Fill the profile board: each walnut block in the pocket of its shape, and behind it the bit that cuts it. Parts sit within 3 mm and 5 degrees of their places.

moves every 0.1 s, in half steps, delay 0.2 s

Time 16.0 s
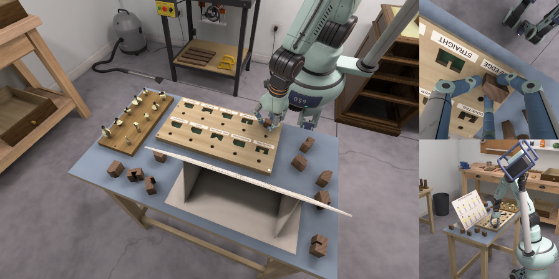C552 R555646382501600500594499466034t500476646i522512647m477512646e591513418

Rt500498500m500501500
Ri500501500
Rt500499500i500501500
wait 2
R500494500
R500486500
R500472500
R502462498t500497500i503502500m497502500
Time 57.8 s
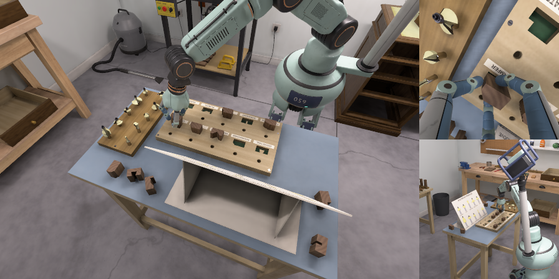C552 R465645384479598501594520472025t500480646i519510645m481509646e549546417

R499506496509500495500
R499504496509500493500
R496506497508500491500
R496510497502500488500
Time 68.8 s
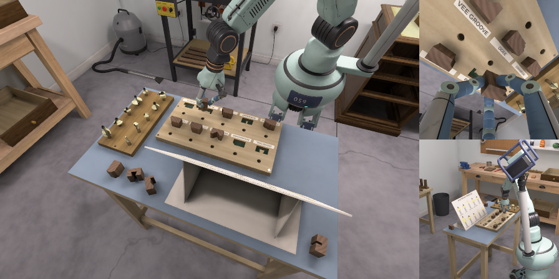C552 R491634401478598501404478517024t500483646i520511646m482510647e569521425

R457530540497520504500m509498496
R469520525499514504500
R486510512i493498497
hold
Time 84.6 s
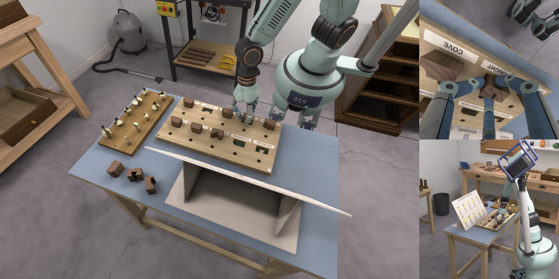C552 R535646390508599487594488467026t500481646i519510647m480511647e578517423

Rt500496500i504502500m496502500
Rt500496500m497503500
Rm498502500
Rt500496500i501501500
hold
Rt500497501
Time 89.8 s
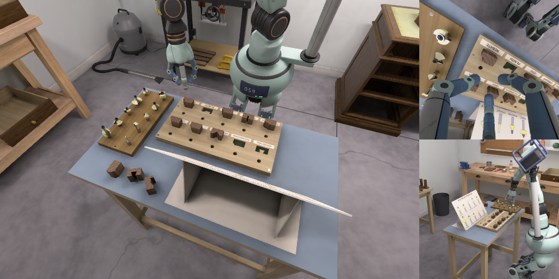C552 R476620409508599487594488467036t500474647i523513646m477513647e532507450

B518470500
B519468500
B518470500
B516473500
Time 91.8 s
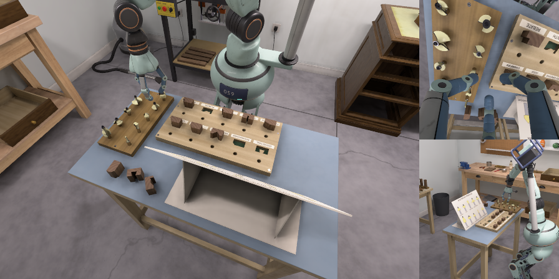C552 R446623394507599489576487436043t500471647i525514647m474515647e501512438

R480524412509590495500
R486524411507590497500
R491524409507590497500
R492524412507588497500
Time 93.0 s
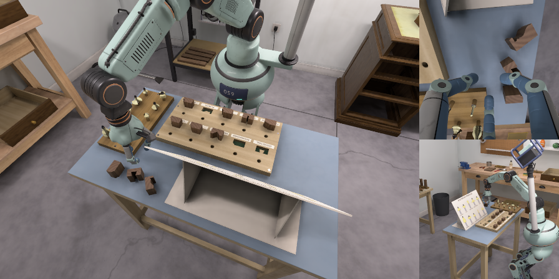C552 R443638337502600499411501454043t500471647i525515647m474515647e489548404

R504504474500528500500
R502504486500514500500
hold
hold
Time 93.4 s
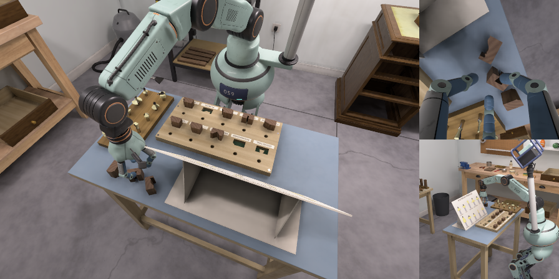C552 R445639329501600500402501481043t500471647i525515647m474515647e489554400

hold
R500508502
R499518504500500502500
R499528504
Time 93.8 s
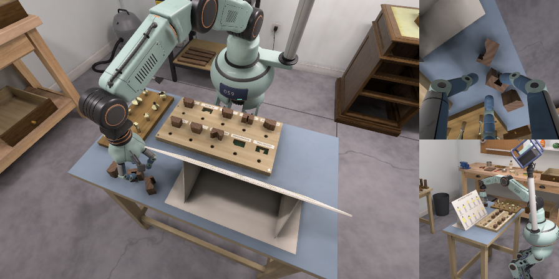C552 R445640329501600500402501482043t500471647i525515647m474515647e489554400

R500532502500498502500
R500532500
R500524500t500507500i495497500m505497500
R500514500t500513500i490494500m510494500
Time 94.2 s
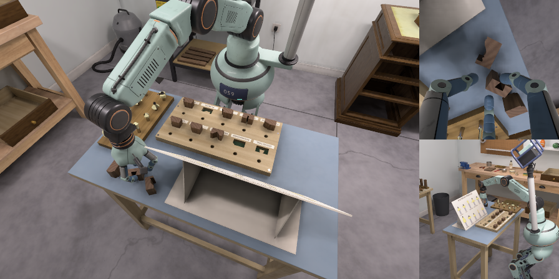C552 R445646329500600500402500481043t500471647i525515647m474515647e489556399

R500508500t500513500i490494500m510494500
Rt500506500i490494500m510494500
Rt500501499i498500499m502499499
Rt500503498i494498497m506498497
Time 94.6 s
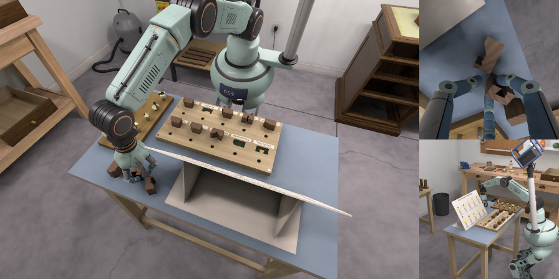C552 R445649329500600500402500481025t500483647i519510647m480510647e489557399

R500502500t500505497i492497495m508497495
hold
hold
hold
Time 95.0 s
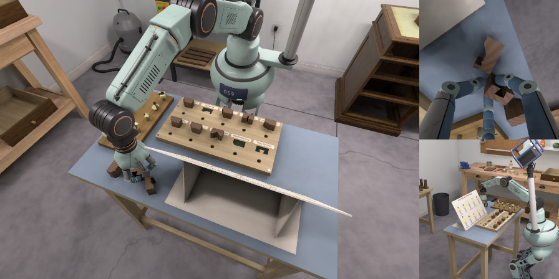C552 R445649329500600500402500481021t500486645i519508646m481508646e489557399

hold
hold
hold
hold
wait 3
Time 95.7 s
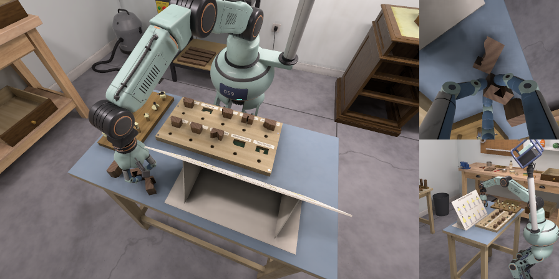C552 R445649329500600500402500481019t500488644i519507646m481508646e488557399

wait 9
R500494500
R500486502
R501476516
R502466535
R503454557
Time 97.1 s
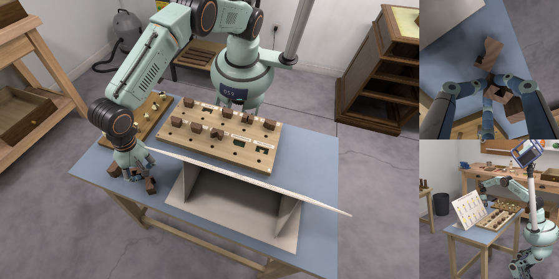C552 R445646331500600500402500481019t500488644i519507646m481508646e489554400

R508450576
R523456595
R542468600
R572482581502504500500
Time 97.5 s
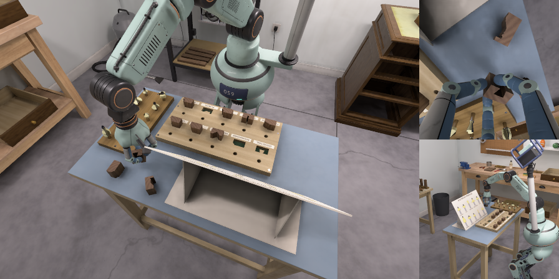C552 R447637346499600499402499481019t500488644i519507646m481508646e493536410

R598496555502506500500
R617504529502510502500
R620506510500514502500
R624506500499516504500
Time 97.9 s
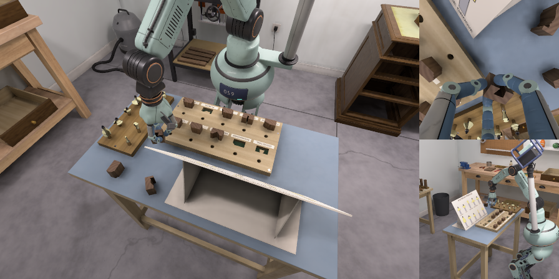C552 R466635360498600499401498486019t500488644i518507646m481508646e504521420

R622508496499518504500
R621508492497520504500
R619508489497522506500
R620508487497522506500
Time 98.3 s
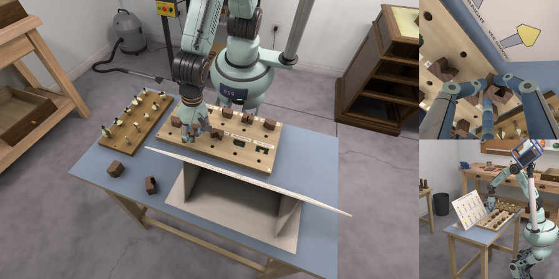C552 R493636359494600498400494499019t500488644i518507646m481508646e516516422

R622508486497522504500
R620508485495522503500
R620508485495520503500
R620508485495520503500
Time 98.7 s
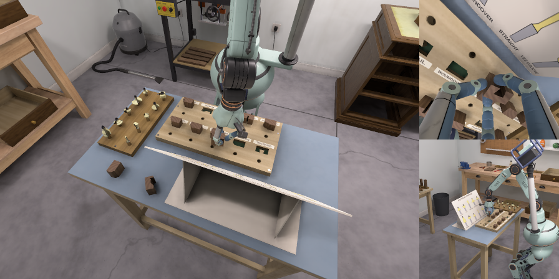C552 R519638357489599497402489516019t500488644i518507646m481508646e526515421

R618508487495520505500
R601508488495518503500
R583506491498516502500
R556504493498510502500
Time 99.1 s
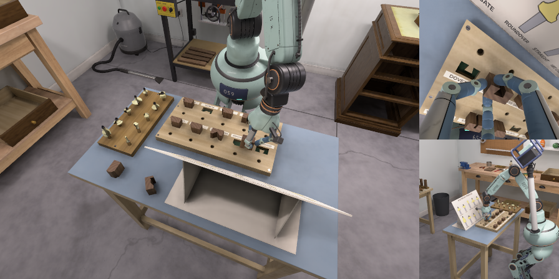C552 R543640355484599496405486530019t500488644i518507646m481508646e536517417

R537502496498506502500
R519500497
R506500499
R500500500500500498500
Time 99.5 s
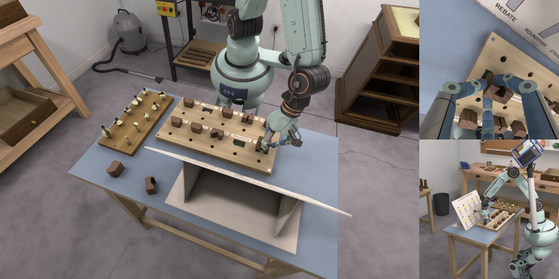C552 R552640354483598495407485535019t500488644i518507646m481508646e540519416

hold
hold
hold
R500504498499502504500
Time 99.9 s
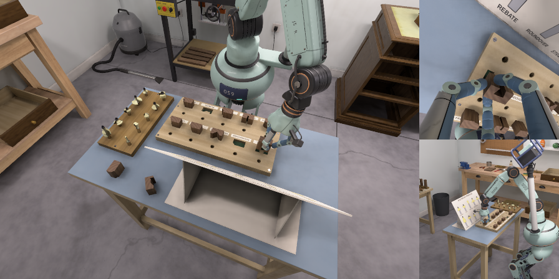C552 R552640354484599496407486535019t500488644i518507646m481508646e540519416

R500510498501502506500
R500510498501500506500
R500510500
R500508502
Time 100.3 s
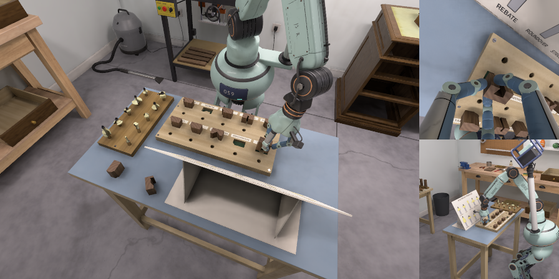C552 R552642353480598496408483536019t500488644i518507646m481508646e541520414

R502504502
R504502501
R504502503
R504502503502500498500
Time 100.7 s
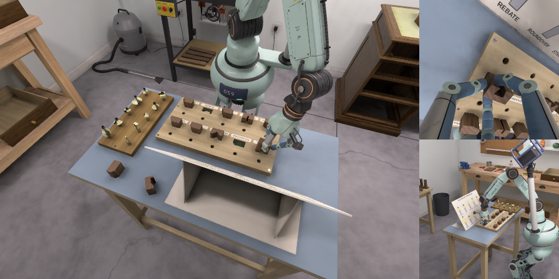C552 R552643354480598496408483536019t500488644i518507646m481508646e542520414

R502502498507500497500
R499504496509500497500
R497504493509500495500
R497506495510500491500
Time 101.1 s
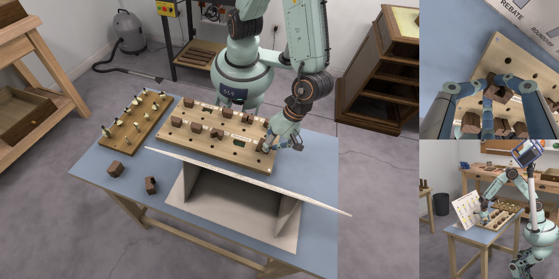C552 R553644354481598500408483535019t500488644i519507646m481508646e542522412

R496506497504500488500
R494508501500500488500
R493508503498500488500
R494508501498502488500
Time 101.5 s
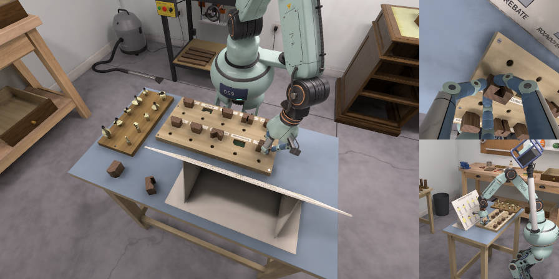C552 R552645353488599503407488534019t500488644i519507646m481508646e540523411

R496504499
R498502500
hold
hold
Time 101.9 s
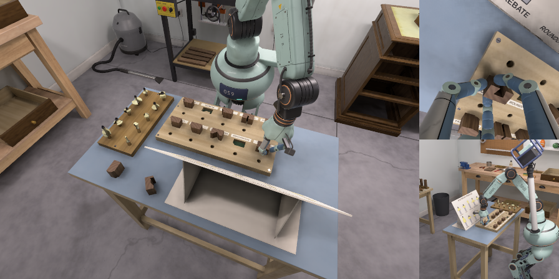C552 R552646353494600503407493535019t500488644i519507646m481507646e538522411

Rt500499501
Rt500495502i496501499m504501499
Rt500490502i501504500m499504500
Rt500487502i504506501m496506501
Ri504506501
Ri504505500m497504500
Ri502502500m499501500
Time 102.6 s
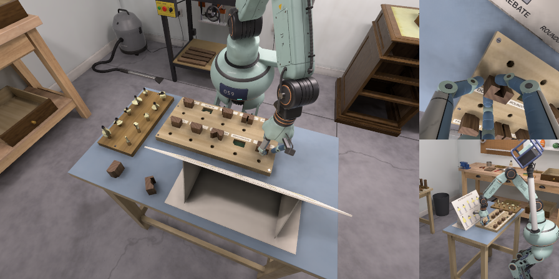C552 R552646353494600503407493535031t500477646i521511646m479511646e538522411

hold
hold
Ri500499500
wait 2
R500494500
R500486500
R500472500
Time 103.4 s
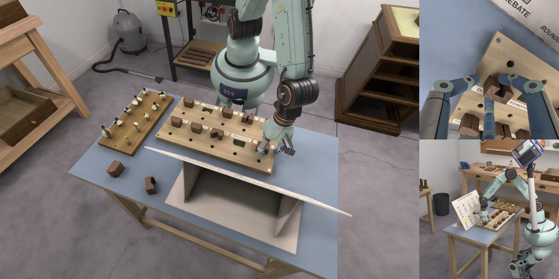C552 R552646353494600503407493535037t500473647i523513646m477513647e538522411

R498462502500498500500t500497500i502502500m497501500
R483452505500494500500
R466448511500488500500
R442454517500480498500m499501500
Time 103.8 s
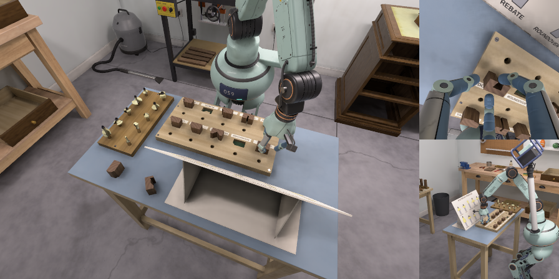C552 R551640354494600502406493534039t500472647i524514646m476514647e537518416

R424466520502474498500
R401482522502466498500
R385496524502460498500
R377506520502458498500
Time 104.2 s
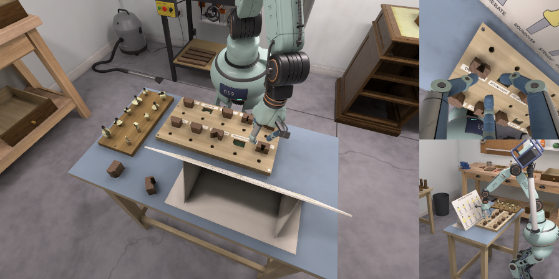C552 R537631357495600502402495518043t500471647i525515647m475515647e530513424

R374508514502456498500
R375510510502456500500
R374510504502456500500
R373510497500456500500
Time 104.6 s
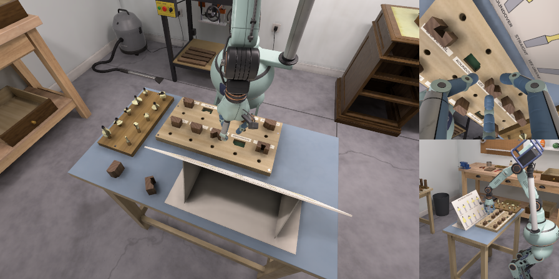C552 R511632360497600502401497487043t500471647i525515647m475515647e521513425

R376512492500458500500
R375512485502456500500
R376512480502456500500
R377512472500458500500
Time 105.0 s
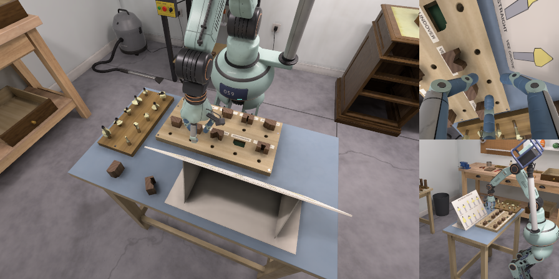C552 R483634359498600501410498456043t500471647i525515647m475515647e510519420

R376512467500458500500
R379512462500456500500
R382512456498456500500
R385512451498456500500
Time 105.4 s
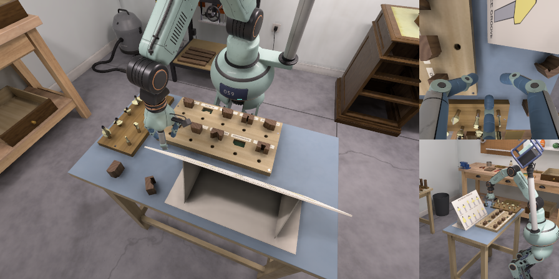C552 R457636352499600501429500430043t500471647i525515647m475515647e497531413

R393510450500460500500
R409508452500466500500
R428508460498472502500
R450506470498478502500
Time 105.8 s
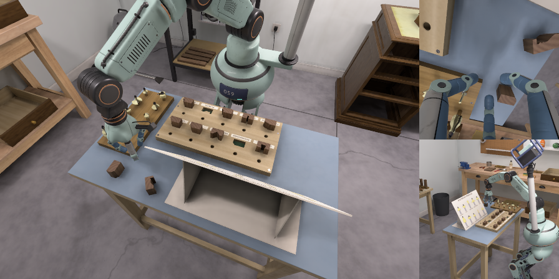C552 R432638342500600501454501411043t500471647i525515647m475515647e482552405

R467504478498486502500
R484502487
R495500495500498500500
hold
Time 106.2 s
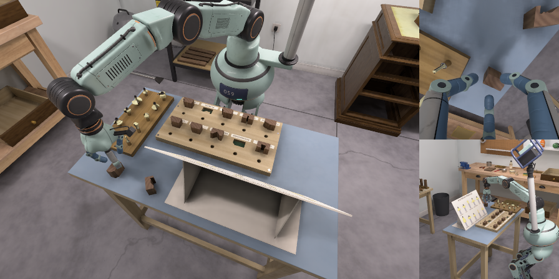C552 R423640336500600500467500406043t500471647i525515647m475515647e477566403

hold
R502510500
R502520500
R502530500
